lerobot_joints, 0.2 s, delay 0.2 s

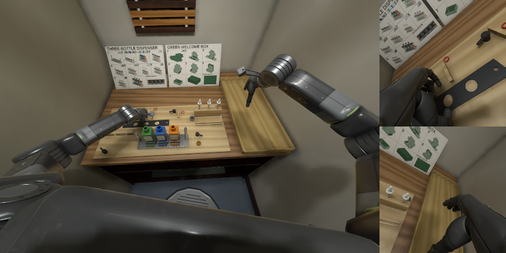R joints 73 41 -69 96 -132 78 -125, 570 -194 273, 0 0 -100, 100 -5 0, 96, tips 15 -12 123, 21 106 124, 4 106 125, -13 107 122, -28 104 102. L joints 32 52 -51 87 28 -50 52, 510 362 40, 0 0 -100, -98 -21 0, 33, tips 16 -14 113, 15 -82 116, 6 -43 74, -10 -40 66, -22 -39 59. Torso joints 371. Base. Camera 65 11 692, 56 8 -82, 15 -99 0
{"right_j1.pos": 72.6, "right_j2.pos": 41.1, "right_j3.pos": -69.3, "right_j4.pos": 95.7, "right_j5.pos": -132.4, "right_j6.pos": 78.0, "right_j7.pos": -125.3, "right_grip.pos": 100, "right_thumb_x.pos": 15.0, "right_thumb_y.pos": -12.0, "right_thumb_z.pos": 123.1, "right_index_x.pos": 21.1, "right_index_y.pos": 105.6, "right_index_z.pos": 124.2, "right_middle_x.pos": 4.0, "right_middle_y.pos": 106.3, "right_middle_z.pos": 125.3, "right_ring_x.pos": -12.5, "right_ring_y.pos": 106.7, "right_ring_z.pos": 121.6, "right_little_x.pos": -28.1, "right_little_y.pos": 104.4, "right_little_z.pos": 102.2, "left_j1.pos": 31.7, "left_j2.pos": 51.6, "left_j3.pos": -51.4, "left_j4.pos": 86.6, "left_j5.pos": 28.3, "left_j6.pos": -50.1, "left_j7.pos": 52.4, "left_grip.pos": 35, "left_thumb_x.pos": 16.0, "left_thumb_y.pos": -14.4, "left_thumb_z.pos": 112.6, "left_index_x.pos": 15.4, "left_index_y.pos": -81.7, "left_index_z.pos": 115.7, "left_middle_x.pos": 5.9, "left_middle_y.pos": -43.3, "left_middle_z.pos": 74.1, "left_ring_x.pos": -9.6, "left_ring_y.pos": -40.0, "left_ring_z.pos": 65.8, "left_little_x.pos": -21.6, "left_little_y.pos": -39.1, "left_little_z.pos": 59.1, "t1.pos": 370.5, "forward.pos": 0.0, "left.pos": 0.0, "turn_left.pos": 0.0}

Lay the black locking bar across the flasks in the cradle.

{"right_j1.pos": 72.6, "right_j2.pos": 41.1, "right_j3.pos": -69.3, "right_j4.pos": 95.7, "right_j5.pos": -132.4, "right_j6.pos": 78.0, "right_j7.pos": -125.3, "right_grip.pos": 100, "right_thumb_x.pos": 14.9, "right_thumb_y.pos": -12.0, "right_thumb_z.pos": 123.1, "right_index_x.pos": 21.1, "right_index_y.pos": 105.6, "right_index_z.pos": 124.3, "right_middle_x.pos": 3.9, "right_middle_y.pos": 106.3, "right_middle_z.pos": 125.3, "right_ring_x.pos": -12.6, "right_ring_y.pos": 106.7, "right_ring_z.pos": 121.6, "right_little_x.pos": -28.2, "right_little_y.pos": 104.3, "right_little_z.pos": 102.2, "left_j1.pos": 31.5, "left_j2.pos": 51.4, "left_j3.pos": -51.5, "left_j4.pos": 86.1, "left_j5.pos": 28.0, "left_j6.pos": -49.7, "left_j7.pos": 52.4, "left_grip.pos": 25, "left_thumb_x.pos": 15.6, "left_thumb_y.pos": -18.2, "left_thumb_z.pos": 108.4, "left_index_x.pos": 16.1, "left_index_y.pos": -75.7, "left_index_z.pos": 110.0, "left_middle_x.pos": 5.9, "left_middle_y.pos": -43.3, "left_middle_z.pos": 72.2, "left_ring_x.pos": -9.6, "left_ring_y.pos": -40.0, "left_ring_z.pos": 64.7, "left_little_x.pos": -21.5, "left_little_y.pos": -39.1, "left_little_z.pos": 58.9, "t1.pos": 370.5, "forward.pos": 0.0, "left.pos": -0.1, "turn_left.pos": 0.0}
